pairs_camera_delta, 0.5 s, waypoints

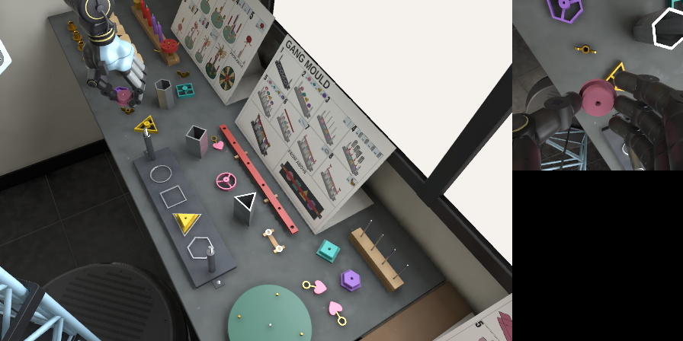R -354 -207 1069, -1 56 83, 100 -2 2, 35, tips 0 -30 176, 30 27 178, 0 29 178, -30 26 178. Camera 905, 6 -57 -82

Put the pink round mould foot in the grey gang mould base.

position x=-10 y=+114 z=-81 rotation rx=-0.7 ry=-0.7 rz=+0.3 grip=-16 thumb thumb_x=+0 thumb_y=+6 thumb_z=-1 index index_x=+0 index_y=-2 index_z=+0 middle middle_x=+0 middle_y=-6 middle_z=-1 ring ring_x=+0 ring_y=-2 ring_z=+0
